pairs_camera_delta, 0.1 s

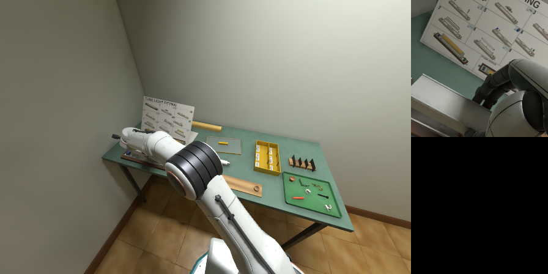R -332 94 880, -17 70 70, 31 -64 71, 42, tips 22 36 176, 34 99 178, 8 99 178, -14 61 79, -31 59 72. Base. Camera 751, 0 -75 -67

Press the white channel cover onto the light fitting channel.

position x=+0 y=+4 z=+3 rotation rx=+0.0 ry=+0.0 rz=+0.0 grip=-15 thumb thumb_x=+3 thumb_y=+42 thumb_z=-15 index index_x=-2 index_y=-21 index_z=-6 middle middle_x=-1 middle_y=-22 middle_z=-8 ring ring_x=+0 ring_y=+0 ring_z=+0 little little_x=+1 little_y=+0 little_z=+0
